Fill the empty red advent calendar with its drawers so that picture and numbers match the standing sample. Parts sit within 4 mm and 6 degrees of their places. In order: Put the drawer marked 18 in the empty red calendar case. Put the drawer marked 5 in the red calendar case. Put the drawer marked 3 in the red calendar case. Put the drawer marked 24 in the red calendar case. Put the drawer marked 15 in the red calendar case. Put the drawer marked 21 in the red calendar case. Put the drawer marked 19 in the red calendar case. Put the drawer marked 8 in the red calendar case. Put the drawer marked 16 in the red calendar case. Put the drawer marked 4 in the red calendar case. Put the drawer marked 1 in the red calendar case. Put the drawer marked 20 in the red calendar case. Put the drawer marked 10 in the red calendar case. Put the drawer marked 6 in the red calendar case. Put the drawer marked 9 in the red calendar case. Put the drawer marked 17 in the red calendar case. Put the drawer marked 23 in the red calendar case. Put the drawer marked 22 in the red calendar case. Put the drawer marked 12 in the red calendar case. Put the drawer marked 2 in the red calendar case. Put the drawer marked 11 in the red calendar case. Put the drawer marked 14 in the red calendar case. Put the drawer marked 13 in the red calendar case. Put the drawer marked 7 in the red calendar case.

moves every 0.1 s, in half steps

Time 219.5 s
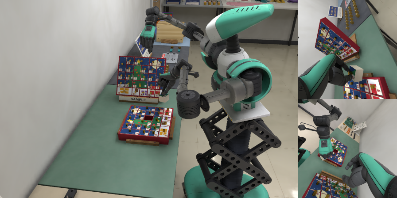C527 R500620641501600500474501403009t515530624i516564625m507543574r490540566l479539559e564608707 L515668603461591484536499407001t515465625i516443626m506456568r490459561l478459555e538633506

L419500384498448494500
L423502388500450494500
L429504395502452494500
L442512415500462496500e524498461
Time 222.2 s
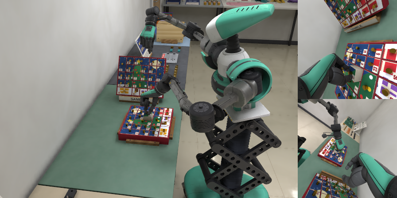C527 R500620641501600500474501403009t515530624i516564625m507543574r490540566l479539559e564608707 L495679573477593472573498432001t515465625i516443626m506456568r490458560l478459555e549637488

L506510504496500508500
L504512504496500506500
L504512504494500506500
L506510502494500506500
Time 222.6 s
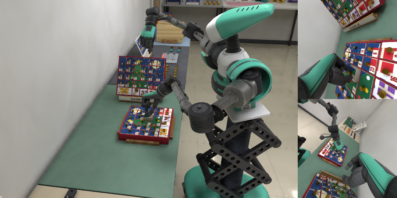C527 R500620641501600500474501403009t515530624i516564625m507543574r490540566l479539559e564608707 L495682573471590468573499432001t515466625i516443626m506456568r490458560l478459555e548638489

L506510502496500508500
L504510502496500508500
L504512502496500506500
L504512502496500506500
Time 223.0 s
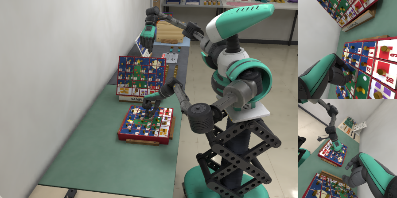C527 R500620641501600500474501403009t515530624i516564625m507543574r490540566l479539559e564608707 L496683574467588466573501432001t515466625i516443626m506456568r490458560l478459555e548640490

L504510502496500506500t502494499
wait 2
Lt501495498
Lt500498499i500503499
Lt500501500i500499500
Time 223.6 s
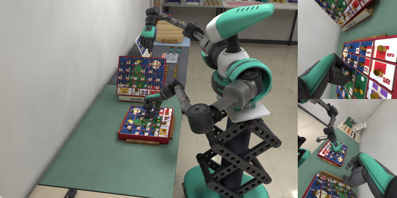C527 R500620641501600500474501403009t515530624i516564625m507543574r490540566l479539559e564608707 L496685574465586464573501432001t515466625i516443626m506456568r490458560l478459555e548640491

hold
Lt500502500i500498500
Li500497500
Lt500504500i499495500
Lt500505500i499491499m500500502r500500502l500500502
Lt500503500i499491499m500501503l501501503
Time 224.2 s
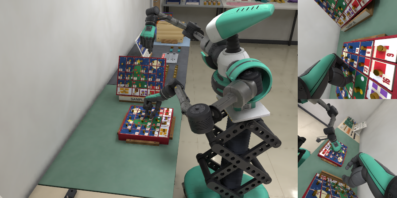C527 R500620641501600500474501403009t515530624i516564625m507543574r490540566l479539559e564608707 L497685574465586464573501432007t515470625i515439626m506456568r490458561l478459555e548641491

Lt501501499i500495499m500500505r500500502
Lt501499499i500501500m500501503r500500502l501501502
L500488500m500500502r500500502
L500470500m500499502l500500501
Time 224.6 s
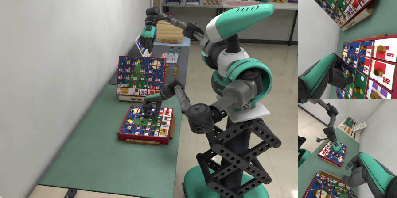C527 R500620641501600500474501403009t515530624i516564625m507543574r490540566l479539559e564608707 L496684574465586464573501432010t515471624i515434625m506457573r490459564l479461559e548640491

L502450494r500501501l500500501e496472492
L507434482i500501500r500501501e503462482
L514426461
L521430439r500500501
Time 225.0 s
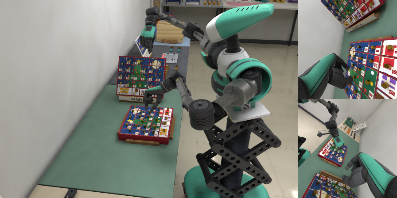C527 R499620641501600500474501403009t515530624i516564625m507543574r490540566l479539559e565608707 L497673571464586464573501432010t515471624i515435625m507456574r490459565l479461559e549633487

L525436423r500500501
L528438415
L528440417
L525444423
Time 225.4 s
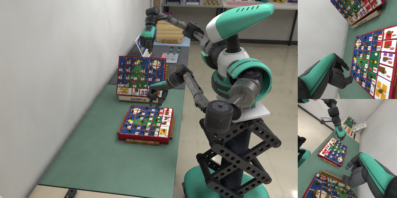C527 R500620641501600500474501403009t515530624i516564625m507543574r490540566l479539559e565608707 L504658552464586464573502432010t515471624i515436625m506456574r490460566l479461560e563627472

L521458439
L512472460
L505486480
hold
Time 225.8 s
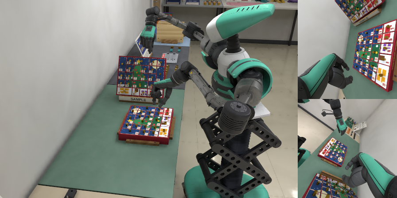C527 R500620641501600500474501403009t515530624i516564625m507543574r490540566l479539559e565608707 L507651543464586464573502432010t515471624i515436625m506456574r490460566l479461560e573624466

hold
L500498500
hold
hold
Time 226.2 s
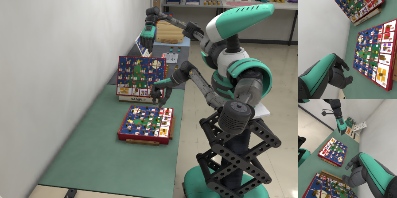C527 R500620641501600500474501403009t515530624i516564625m507543574r490540566l479539559e565608707 L507651543465586463573501432010t515471624i515436625m506456574r490460566l479461560e573624466

hold
hold
hold
hold
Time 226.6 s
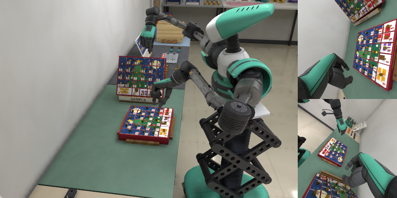C527 R500620641501600500474501403009t515530624i516564625m507543574r490540566l479539559e565608707 L507651543465586463573501432010t515471624i515436625m506456574r490460566l479461560e573624466

hold
hold
hold
hold
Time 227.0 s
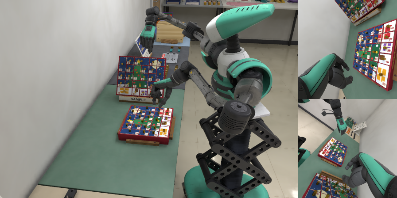C527 R500620641501600500474501403009t515530624i516564625m507543574r490540566l479539559e565608707 L507651543465586463573501432010t515471624i515436625m506456574r490460566l479461560e573624466

done
